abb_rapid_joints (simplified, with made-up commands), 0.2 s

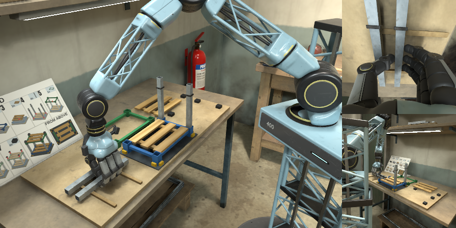R joints 42 51 31 95 -34 43 -117, 732 -244 52, 1 2 -100, -53 85 1, 20, tips 0 -23 176, 30 21 178, 0 20 178, -30 20 178. Torso joints 564. Base. Camera 831 584 718, -36 -81 -47, -91 41 -2
MoveAbsJ [41.6,51.4,30.6,94.8,-33.5,43.1,-117.4], v10, fine, tool0;
g_MoveTo 19.6;
Set_thumb [0.0,-22.6,176.2];
Set_index [30.3,20.7,178.3];
Set_middle [0.0,20.3,178.2];
Set_ring [-30.3,20.1,178.4];
Set_torso [564.4];
Set_base [0.0,0.0,0.0];

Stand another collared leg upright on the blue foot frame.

g_MoveTo 17.1;
Set_thumb [0.0,-24.6,176.2];
Set_index [30.3,14.7,178.3];
Set_middle [0.0,15.3,178.2];
Set_ring [-30.3,15.1,178.4];
